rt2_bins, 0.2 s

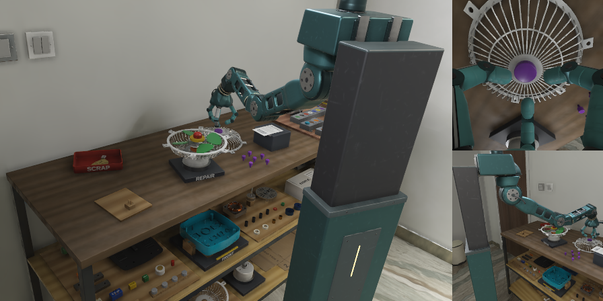R 696 24 902, 0 0 -100, -91 -41 0, 45, tips 0 -31 136, 26 15 136, -27 16 136. Base. Camera -718 627 1530, 82 -37 -44, -38 -92 7

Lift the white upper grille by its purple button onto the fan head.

0 128 130 116 128 128 128 177 128 128 128 128 128 128 128 128 128 128 128 128
